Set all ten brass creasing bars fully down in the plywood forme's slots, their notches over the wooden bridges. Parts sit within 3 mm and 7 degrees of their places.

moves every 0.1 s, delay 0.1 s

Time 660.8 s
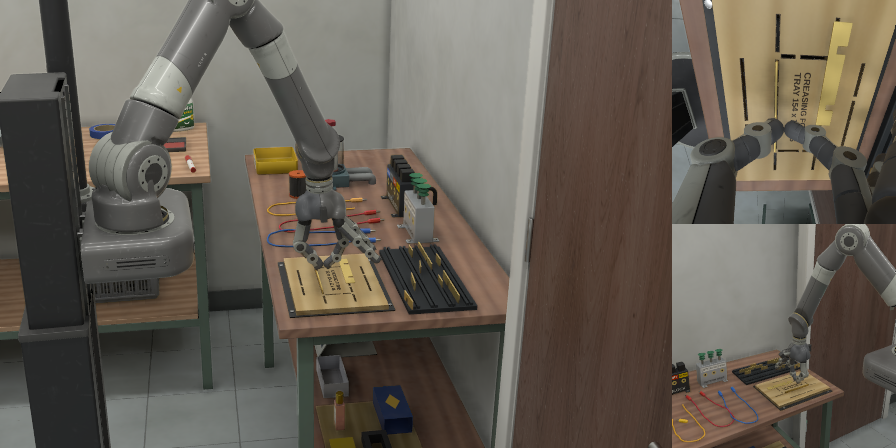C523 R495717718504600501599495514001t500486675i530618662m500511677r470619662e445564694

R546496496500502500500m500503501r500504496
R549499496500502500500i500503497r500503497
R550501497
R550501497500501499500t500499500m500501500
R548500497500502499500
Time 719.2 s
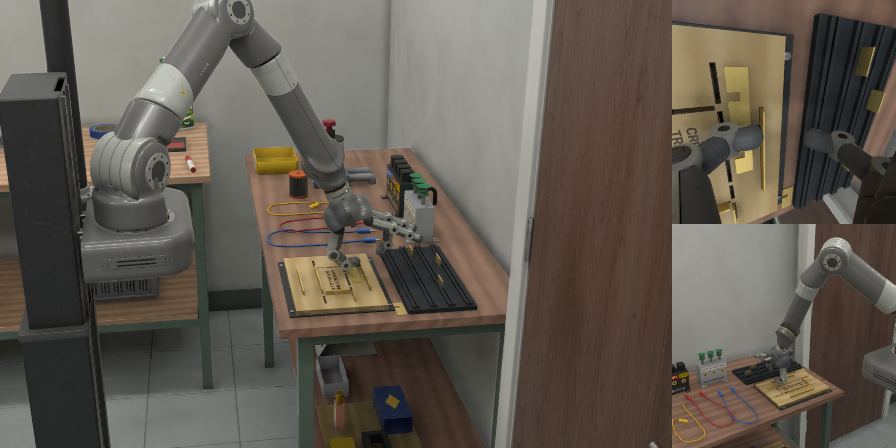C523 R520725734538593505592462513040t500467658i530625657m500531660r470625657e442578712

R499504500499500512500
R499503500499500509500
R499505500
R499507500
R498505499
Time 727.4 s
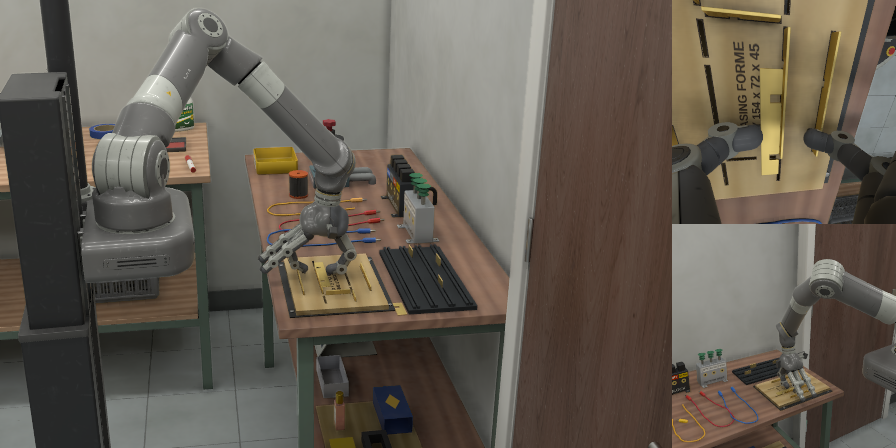C523 R489729726486599497402485485041t500466659i530625657m500531660r470625657e427594729

R499496499500500501500t500502499
R499496499500500503500
R499496500499500506500t500503499
R499496500499500508500t500503499
R499496500499500509500
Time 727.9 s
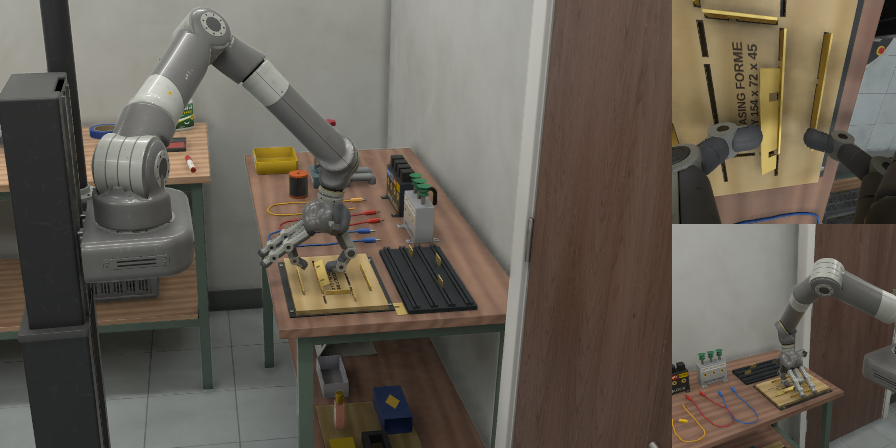C523 R489727726478598497404478485041t500466658i530625657m500531660r470625657e430593728

R498496499498500509500t500503499
R498496499498500508500
hold
hold
hold
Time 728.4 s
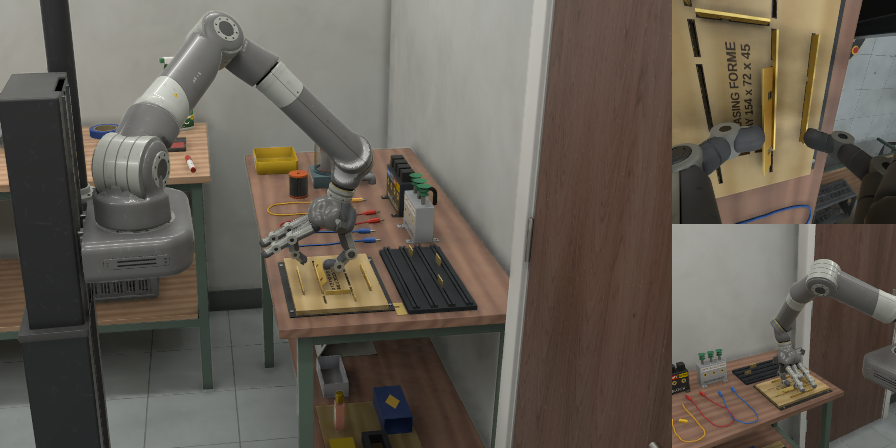C523 R488725726468595495406468486038t500469657i530625657m500531660r470625657e435595727

hold
R499499500500500504500t500500501
R499497500499500508500t500499501
R500497499498500509500
R499497499499500508500
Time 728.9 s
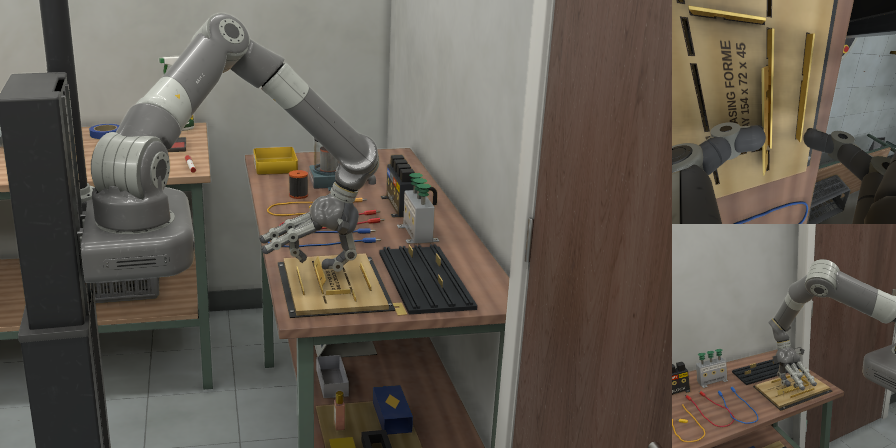C523 R487724726461592494409461486038t500469657i530625657m500531660r470625657e439596726

R498497500499500507500t500499501
R500498500499500506500
R500499499t500499500
hold
hold
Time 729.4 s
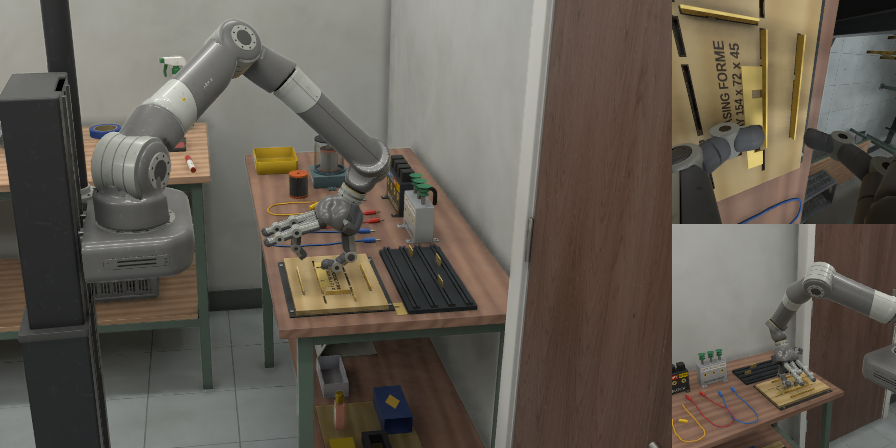C523 R487723726452588493413452487040t500468658i530625657m500531660r470625657e445598724

R500500500
hold
R501502500501500497500
R502504500501500493500
R503505501502500489500
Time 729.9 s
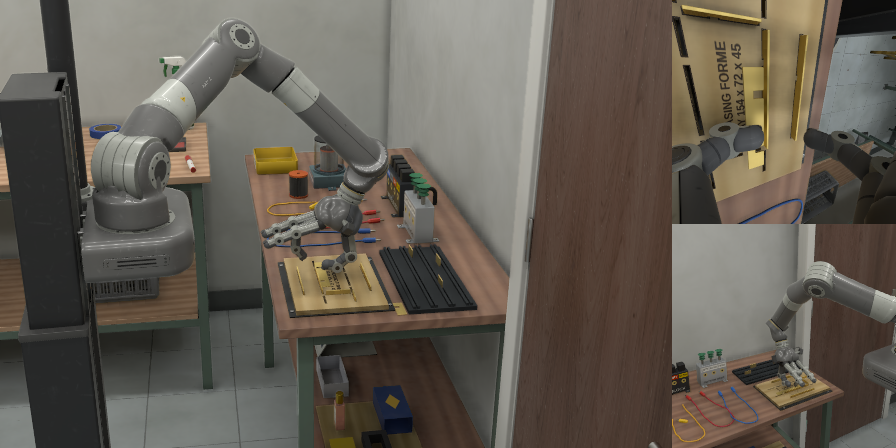C523 R487724726457590493411456486040t500467658i530625657m500531660r470625657e442598725

R504507501502500486500
R504508501502500485500
R505508501503500485500
R504506500502500487500
R503504500501500491500
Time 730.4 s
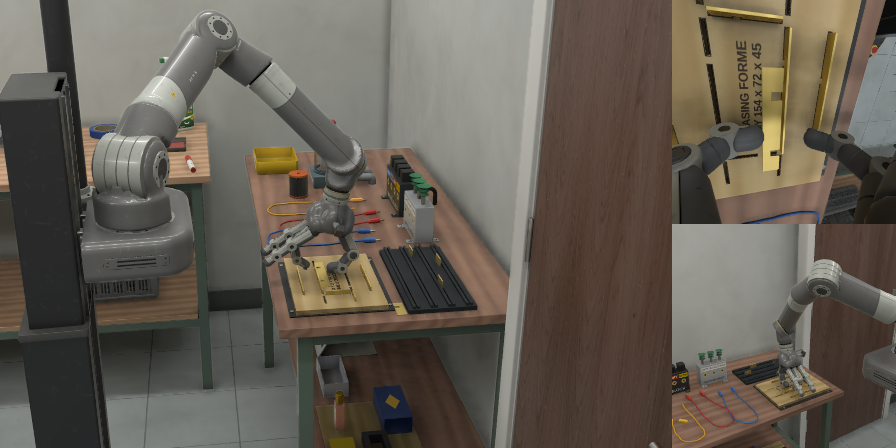C523 R490728726481598497403481485040t500467658i530625657m500531660r470625657e430594728

R501504500501500495500
R500504500
R498502500
R496500499
R495500499
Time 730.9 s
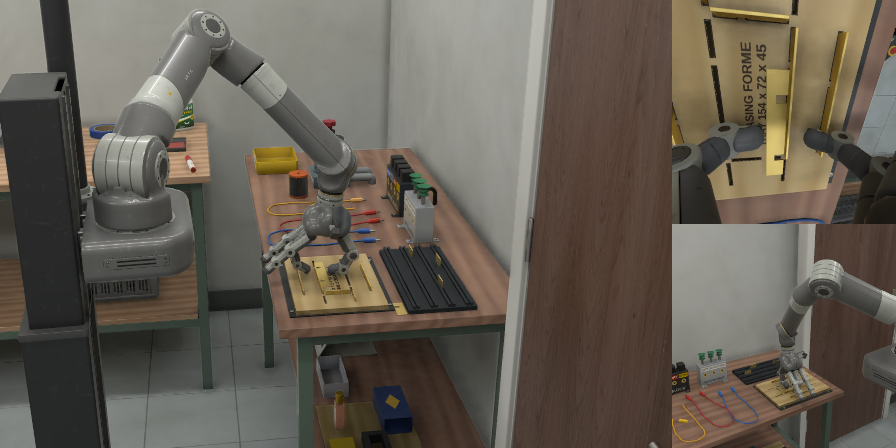C523 R490730726486599498402486485040t500467658i530625657m500531660r470625657e428594729

R495500499
hold
hold
hold
R499499500t500502500
R499498500
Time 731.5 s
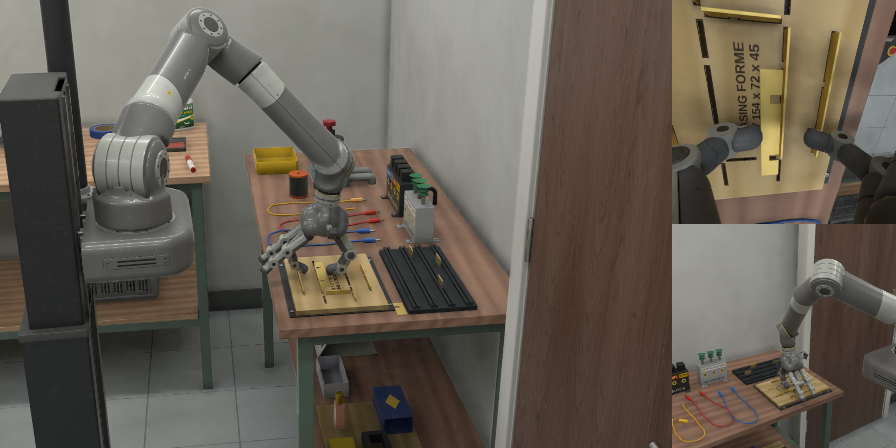C523 R489729726486599498402486485041t500466658i530625657m500531660r470625657e427593729

R499496500499500502500
R499495499499500505500t500503499
R499495499499500508500
R499494500498500511500
R499494500498500513500t500504499
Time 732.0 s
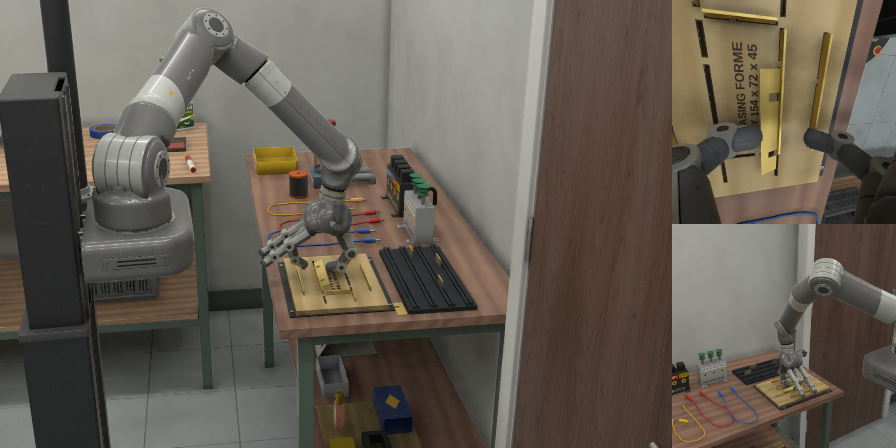C523 R489726726475597496404475485041t500466658i530625657m500531660r470625657e432594727

R499495499498500512500
R499496499498500512500
R498497499498500511500
R499498500499500510500
R499498500499500509500t500500501
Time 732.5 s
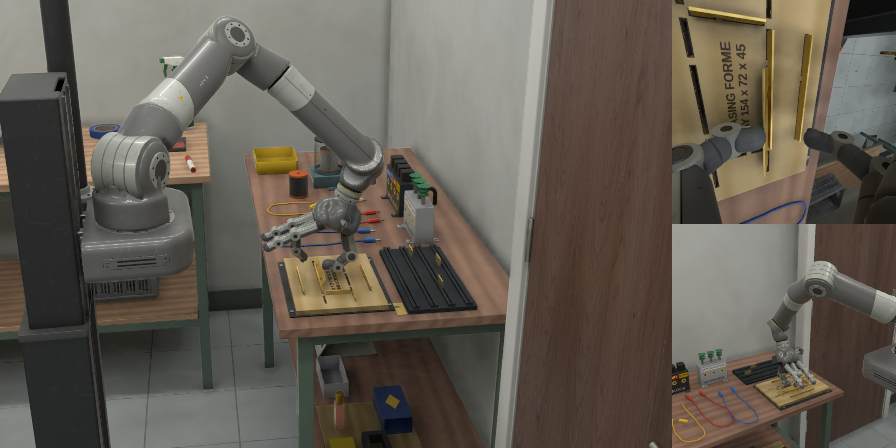C523 R487724726455589493412455486037t500470657i530625657m500531660r470625657e444598725

R499498499499500509500t500499501
R499499499499500508500
Rt500498501
R500500500t500497501
hold
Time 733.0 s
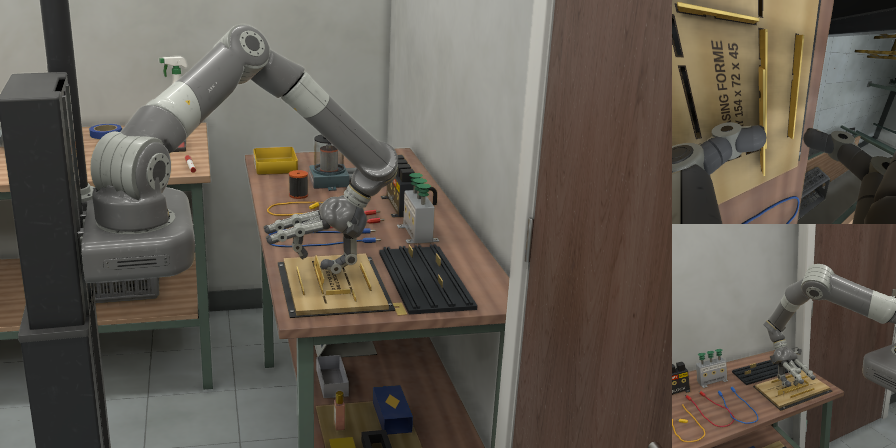C523 R487723726446584492417446487038t500470657i530625657m500531660r470625657e449601723

Rt500497501
Rt500497501
hold
hold
Rt500498502
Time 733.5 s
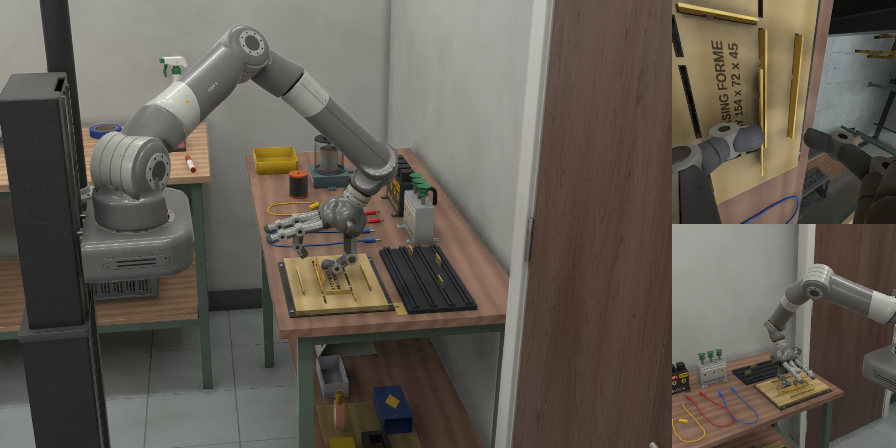C523 R487723726447584492417446487040t500467657i530625657m500531660r470625657e449601723

Rt500498502
hold
hold
hold
hold
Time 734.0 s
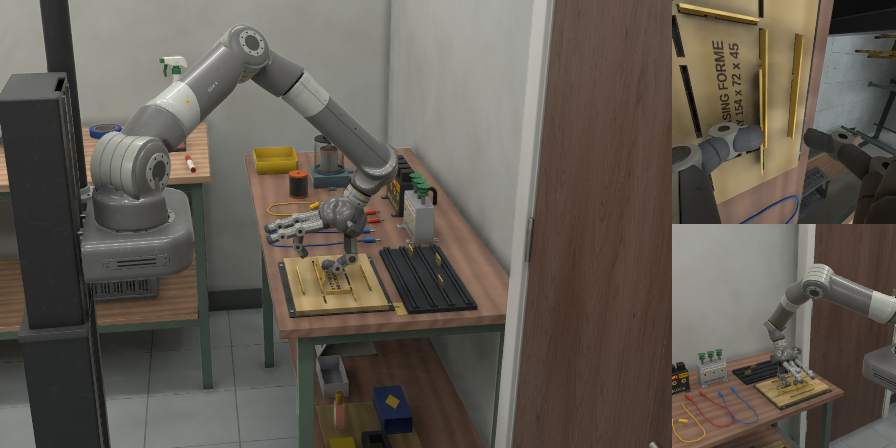C523 R487723726447584492417446487040t500467658i530625657m500531660r470625657e449601723

R498501500
R497501500
R497501499
R497501499
R497501499
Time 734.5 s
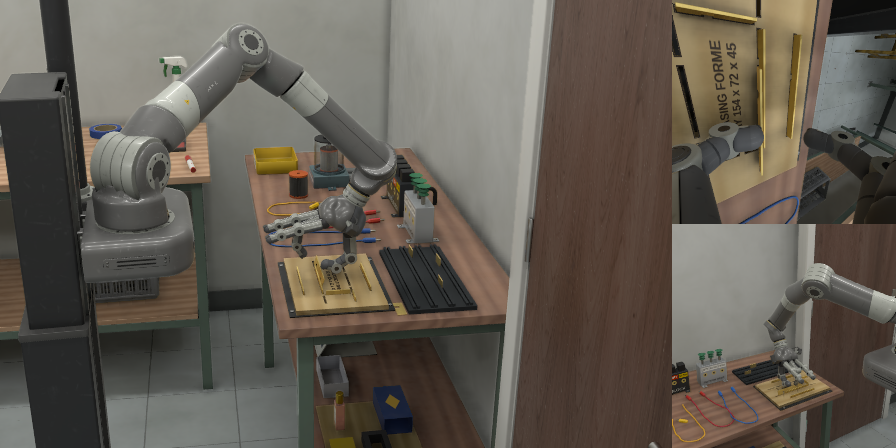C523 R487723726447584492417446487040t500467658i530625657m500531660r470625657e449600723

hold
R498501500
hold
Rt500501499
hold
hold
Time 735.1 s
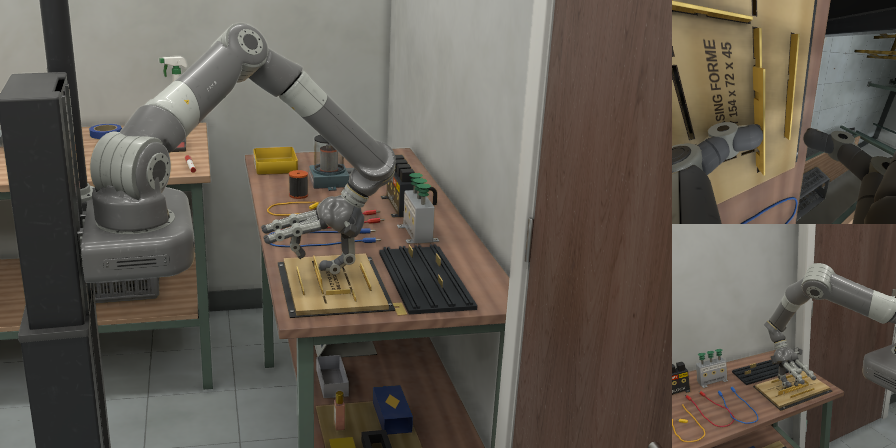C523 R486723726446584492417446487041t500467658i530625657m500531660r470625657e448600723

R501500500
R502500500
R501501500500500497500
R499502499501500492500
R497502500502500487500
R498503499503500484500
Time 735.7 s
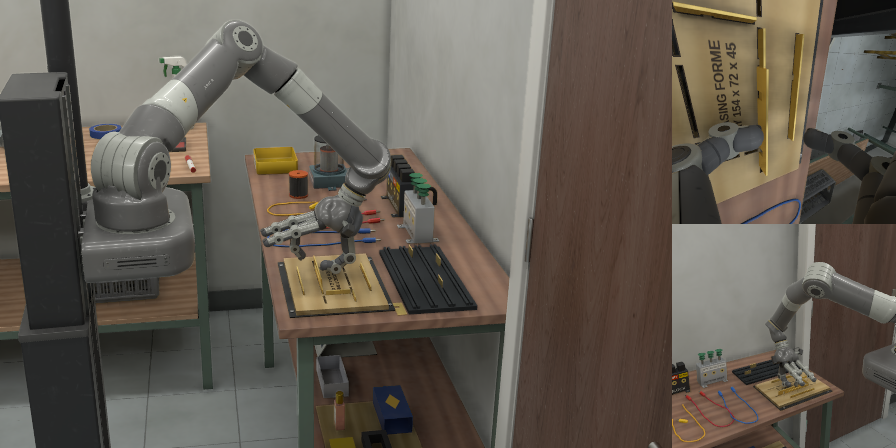C523 R486724726456590493411456486040t500467658i530625657m500531660r470625657e442597725

R498504499503500483500
R498504499503500483500
R499504500503500482500
R499504499502500483500e463493505
R499503499502500486500
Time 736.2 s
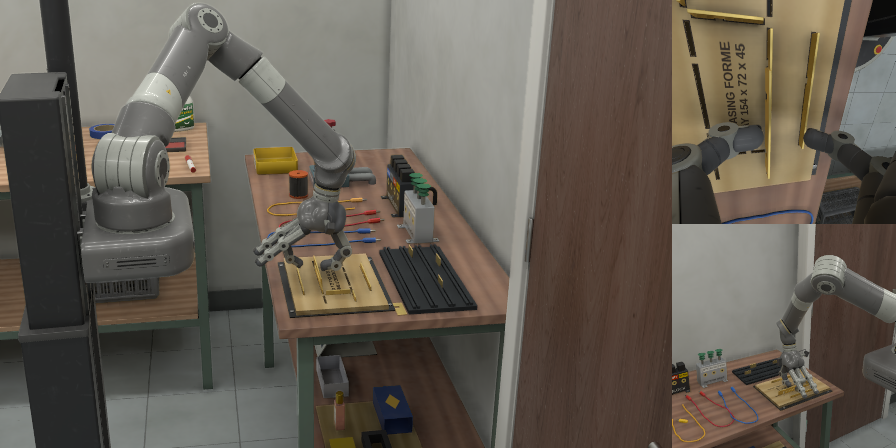C523 R486726725487599498402487485040t500467658i530625657m500531660r470625657e423590728

R499502500501500490500
R500501500500500495500
R500500500500500498500
hold
hold
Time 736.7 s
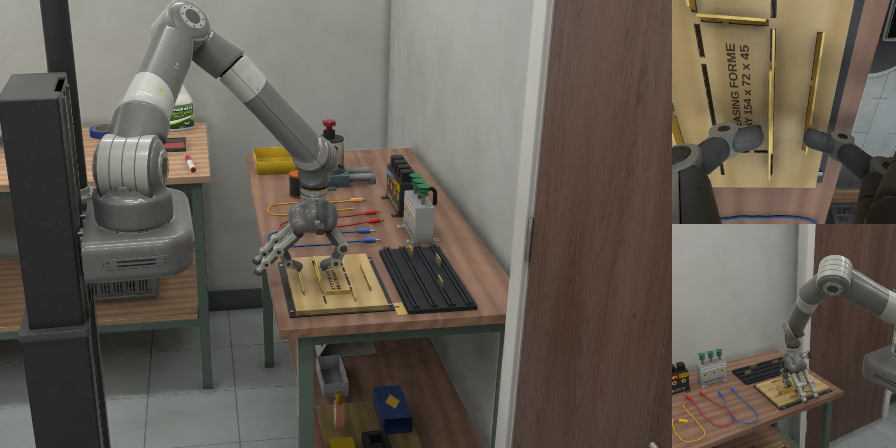C523 R486727725497600499401497485040t500467658i530625657m500531660r470625657e417589728

R502500500t500505500m500495500
R503500500
R504500500t500505500m500495500
R504500500t500504500m500495500
R503501501m500495500
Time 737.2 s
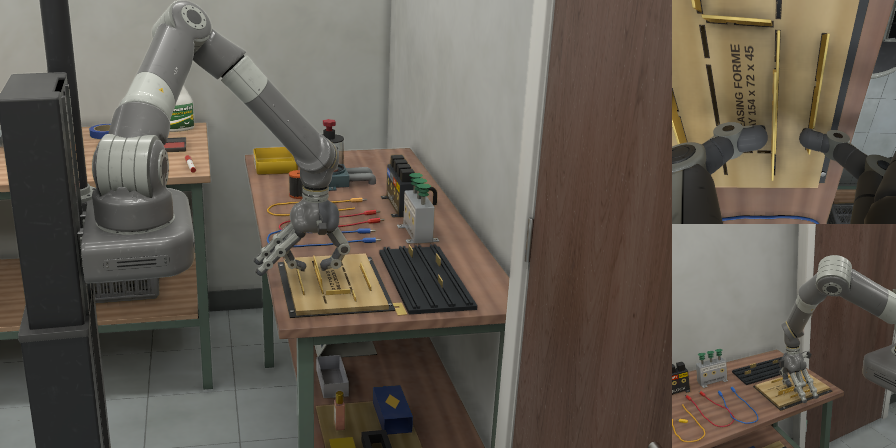C523 R487727725497600499401497485031t500471658i530625657m500526660r470625657e418589728

R503501501t500503500m500495500
R503501500t500503500m500495500
R503500500t500504500m500495500
R503500501t500504500m500495500
Rt500504499m500495499
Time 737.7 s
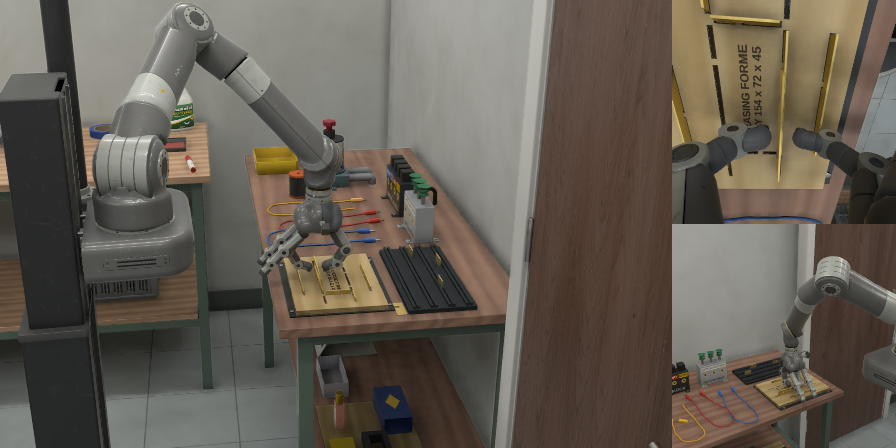C523 R489727726497600499401496485019t500476659i530625657m500518660r470625657e419590729

R501500500t500504499m500495500
R501500500t500504499m500495500
Rt500504500m500495500
Rt500504500m500495500
Rt500505500m500495500
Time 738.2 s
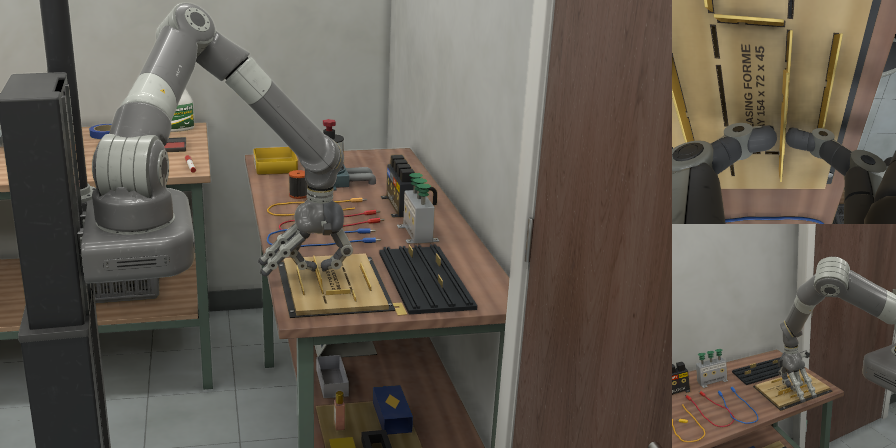C523 R490728726497600499401496485006t500481658i530625657m500510660r470625657e420591729

Rt500505500
Rt500505500
Rt500505500
Rt500504497i500497503m500491495r500497503
Rt500509493i500493506m500482488r500493506
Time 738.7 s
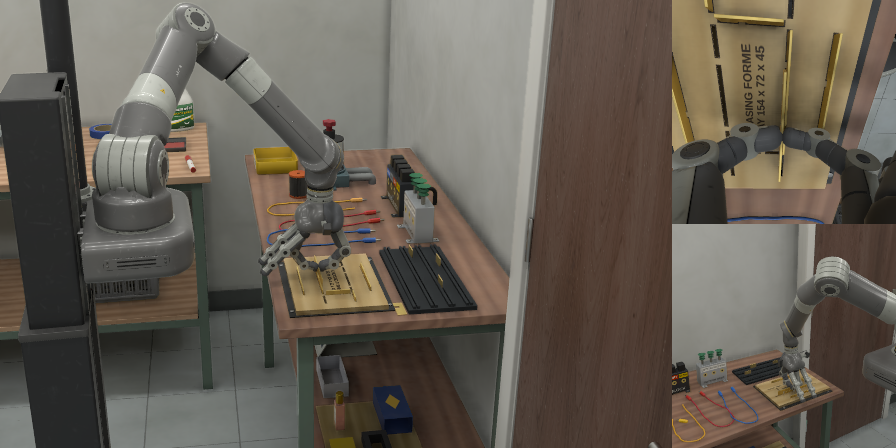C523 R490727726497600499401497485000t500486659i530625657m500508661r470625657e420591729

Rt500513490i500493506m500476482r500493506
Ri500492506m500478484r500492506
Rt500514491i500507494m500477484r500507494
hold
hold
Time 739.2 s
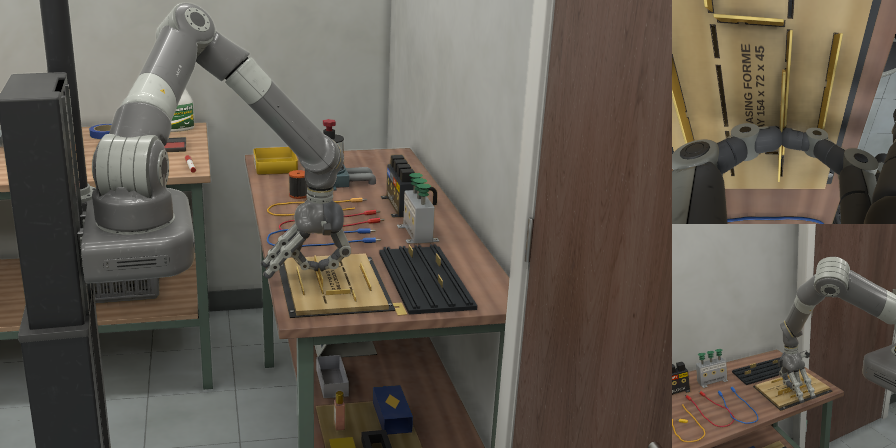C523 R490728726497600499401497485000t500487658i530621660m500506660r470621660e420591729

hold
hold
Rr500501499
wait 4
R500496499
R500492499
R502487499
R505483498
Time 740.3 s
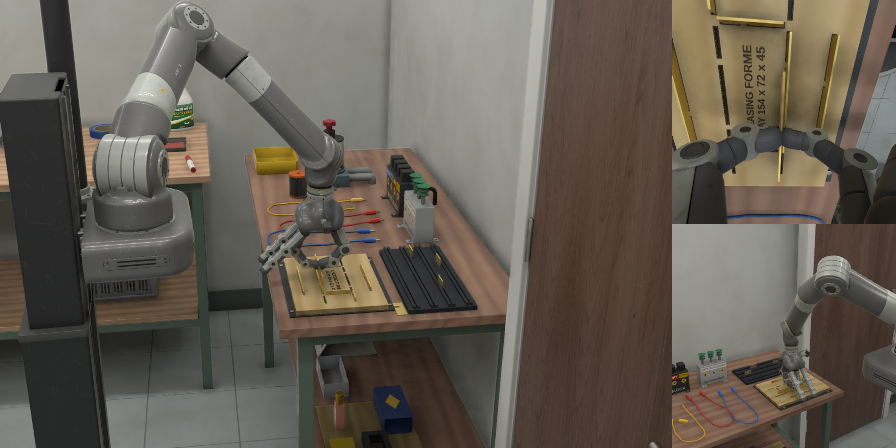C523 R490725726497600499401497485000t500487658i530626656m500506660r470626655e419589728

R516486496
R527492492
R532499490
R531503491
R522508494
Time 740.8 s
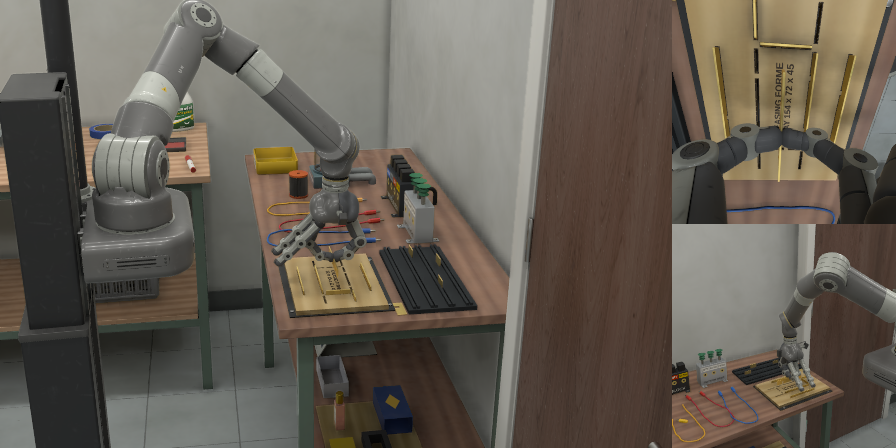C523 R502721722496600499401496485000t500487658i530626656m500506660r470626655e429590726

R512513496
R505512499
R501509499
hold
R500501500
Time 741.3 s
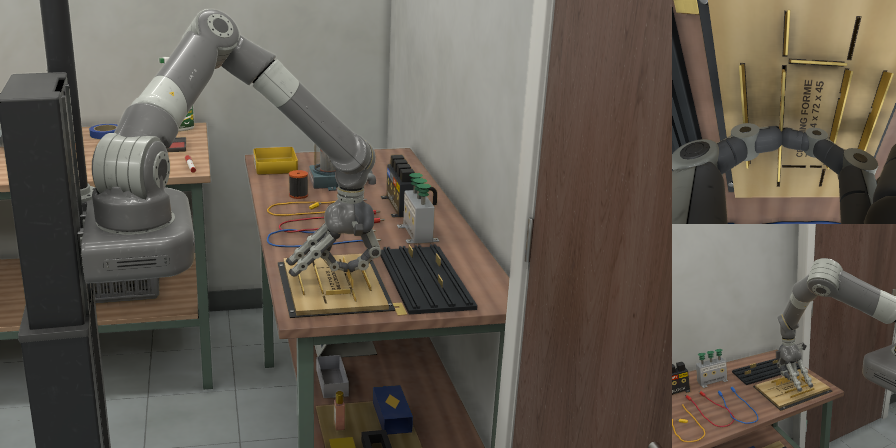C523 R507726720496600499401496485000t500487658i530626656m500506660r470626656e433594727

hold
hold
R499501499
R499502498501500500500
hold
R500501500
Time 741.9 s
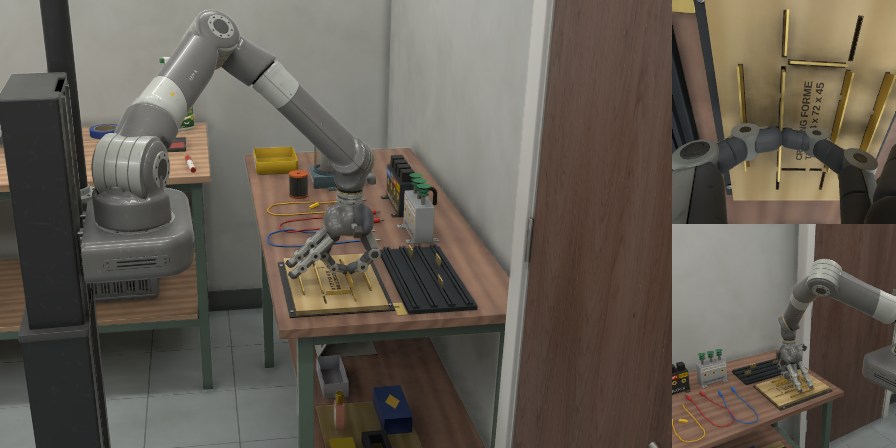C523 R507727720497600500401497485000t500487658i530626656m500506660r470626656e434594727

R500502500
R500504500
R500506499
R499507500
R500506500
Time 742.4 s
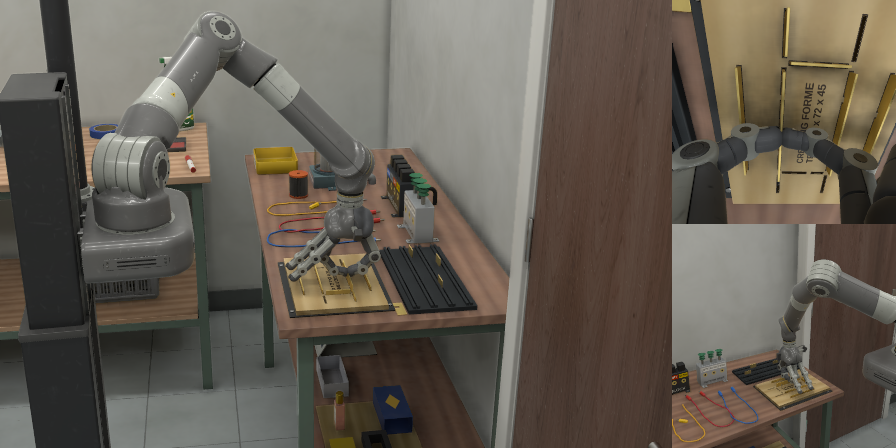C523 R507729720497600500401497485000t500487658i530626656m500506660r470626656e434595727

R500503500
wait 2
R500502500
R500504500
R500505500
R500506500r500501499
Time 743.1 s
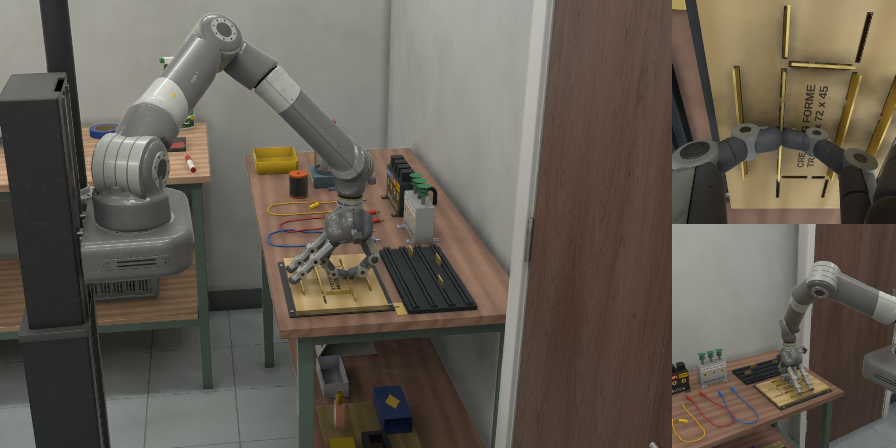C523 R507730720497600500401497485000t500487658i530626656m500506660r470626656e435596728

hold
hold
R500503500t500510493m500482488
R500501500t500503498m500494497
R499500500t500498500m500501500r500501500
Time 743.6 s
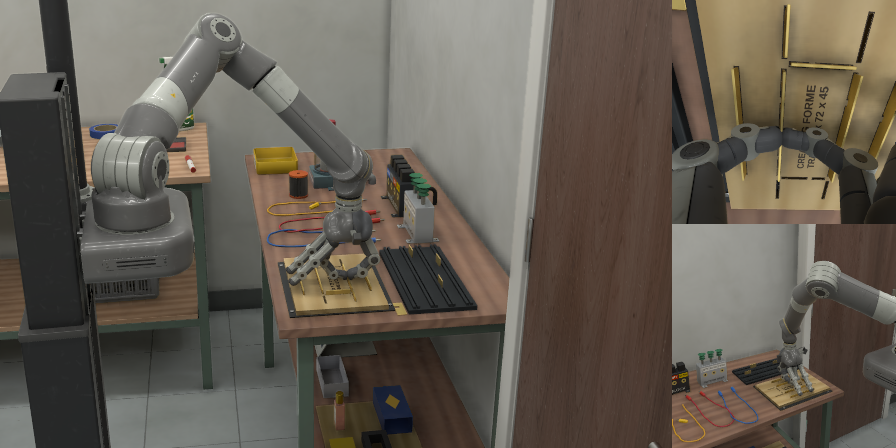C523 R506730720498600500401498485000t500487658i530626656m500506660r470626655e434596728

R499499500t500497500m500503500r500501500
R499498500t500496500m500504500
R499496500t500495500m500505500r500502498
R499492499t500488500i500499501m500514500r500501500
R499488499t500482500m500521500r500499501
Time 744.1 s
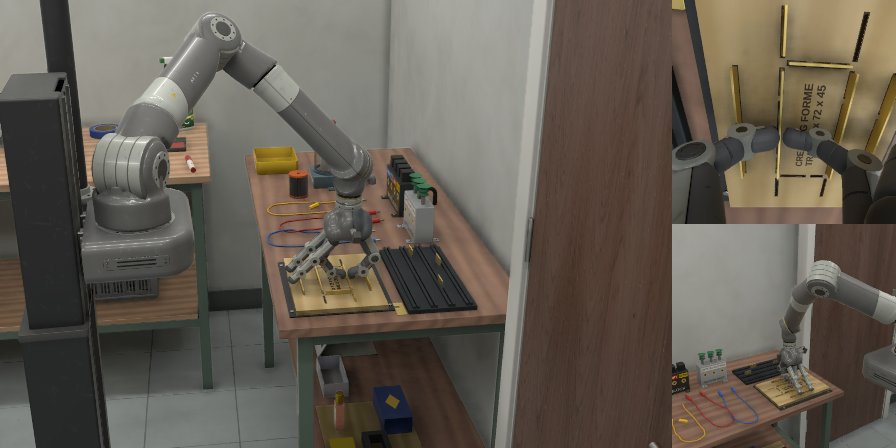C523 R506729720497600500401497485006t500482658i530626656m500511660r470626655e434594727

R499488500t500480505m500523502
R500489500500499500500t500487502
R502486499500495500500
R504483497500491500500
R508485492500486500500r500503497
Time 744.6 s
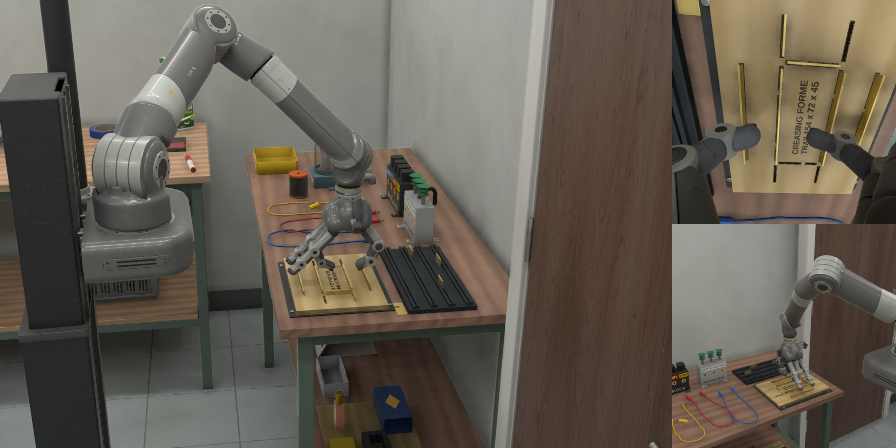C523 R506722720497600500402497480049t500463660i530625657m500535662r470622659e432589724

R512491488500482500500
R514495486500481500500
R514497486500481500500
R515498486500481500500
R515500485500482499500
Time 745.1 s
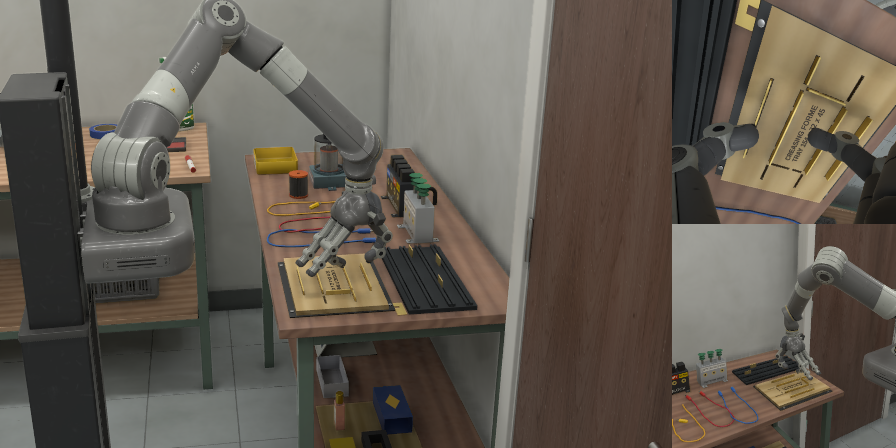C523 R512718714497600499413497451050t500462660i530625657m500535662r470622659e439585719

R515500485500482499500
R514499485500481500500
R515499486500481500500
R515500485500481499500
R514501485500481499500
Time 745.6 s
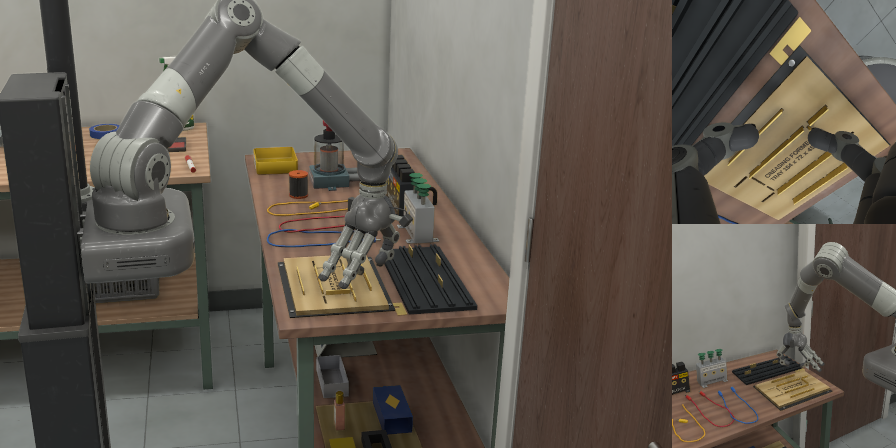C523 R520717705498600498437497423050t500462660i530625657m500535662r470622659e448583713

R514500485501482500500
R515500486501482500500
R516500485500481500500
R514501486500481500500
R514502486501481500500
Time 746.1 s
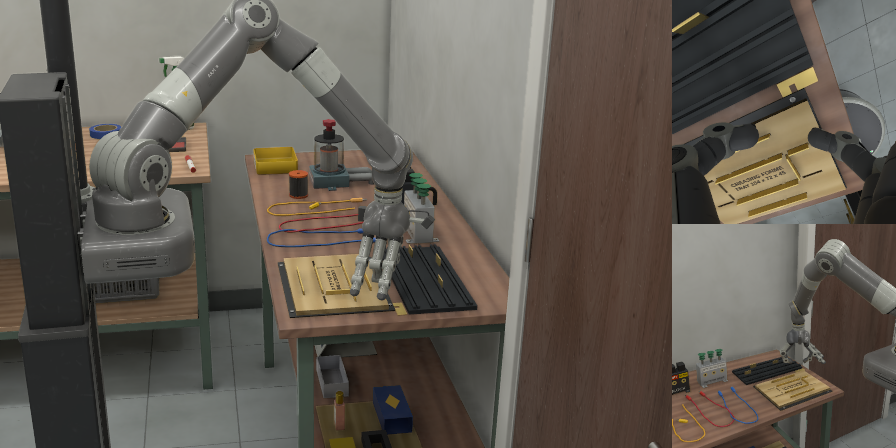C523 R529718696499600498473498404050t500462660i530625657m500535662r470622659e459581703

R514504486501482500500
R513507487500482499500
R508509491500481499500
R504508496500482500500
R502504498500490500500
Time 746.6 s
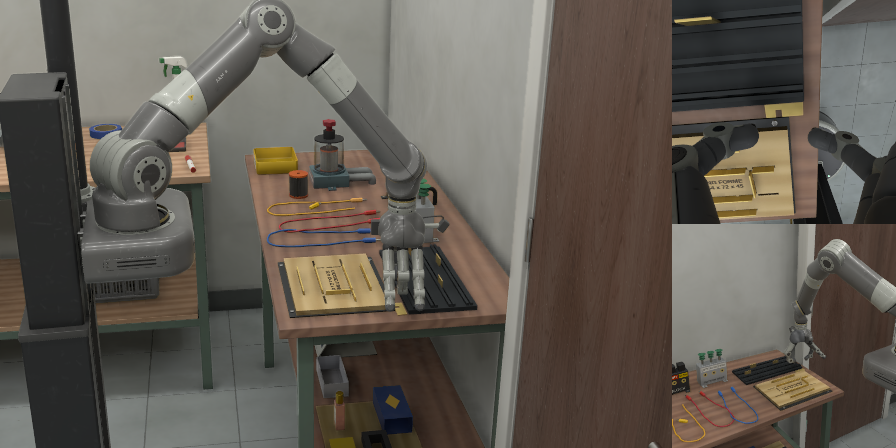C523 R535721690500600499509499400050t500462660i530625657m500535662r470622659e466582696

R500501500
hold
hold
R500508500
R500516501
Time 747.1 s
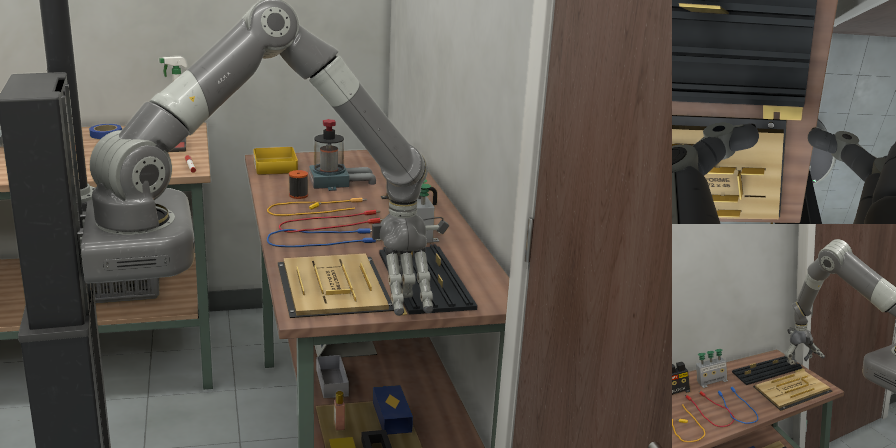C523 R536722690500600499515499401050t500462660i530625657m500535662r470622659e467583696

R500518501
R500517500
R500513500
R500511500
R500508500
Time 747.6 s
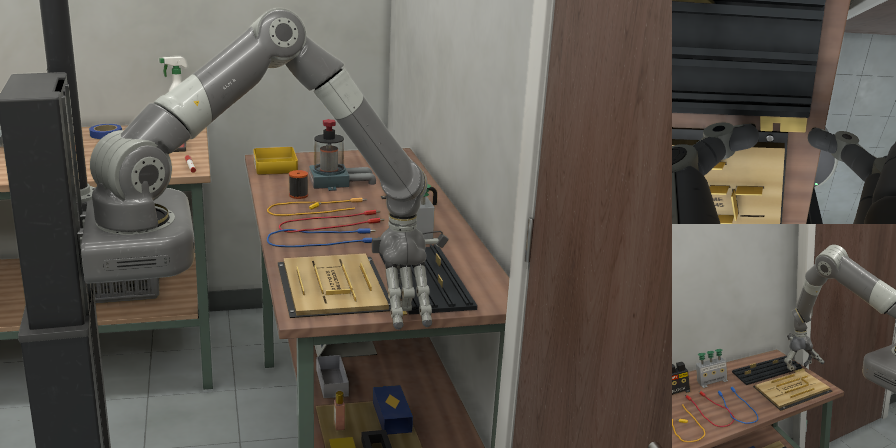C523 R536731690500600499514499401050t500462660i530625657m500535662r470622659e470588697

R499506500
R500505500
R500504500
R500503500
hold
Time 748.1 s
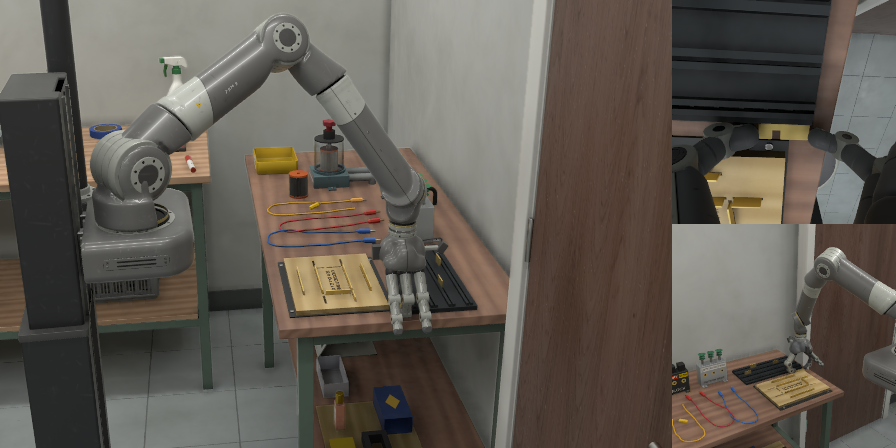C523 R536734690500600499514499401050t500462660i530625657m500535662r470622659e471590697

R500502499
Rt500500501m500501501
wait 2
Rt500505498m500496498r500503498
R500503499
Rm500496498
Rt500499501m500500501
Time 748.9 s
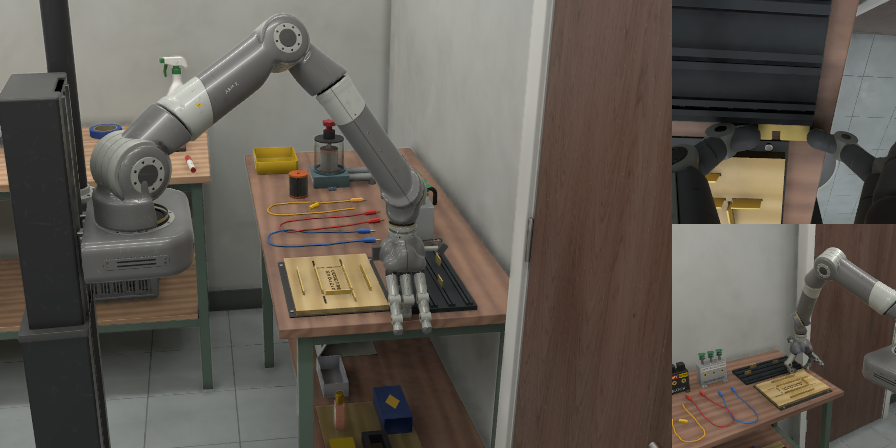C523 R536734690500600499514499401046t500464658i530625657m500534661r470623658e472590697

Rt500501500i500498502m500497499r500498502
Rt500503500i500494505m500494499r500493506
Rt500502500i500492506m500496499
Rt500504499i500493506m500494498r500492506
Rt500504498i500492506r500492506
